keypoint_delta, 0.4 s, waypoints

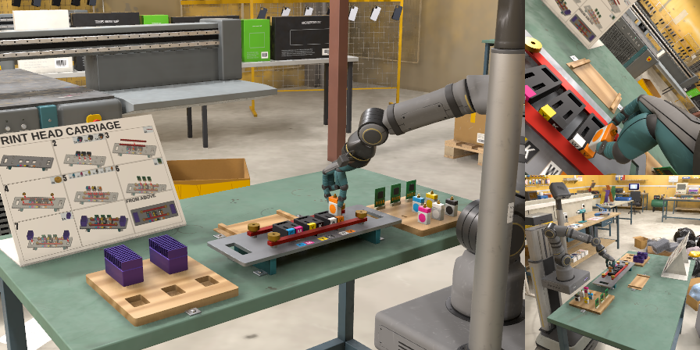R 160 465 1482, -1 100 0, -57 -1 82, 14, tips 12 21 104, 12 57 105, 6 38 53. Base. Camera 1390, 0 26 97, 100 1 0

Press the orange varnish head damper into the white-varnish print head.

R500512501494500509509500487t505536484i507466483m500499501 B500500500
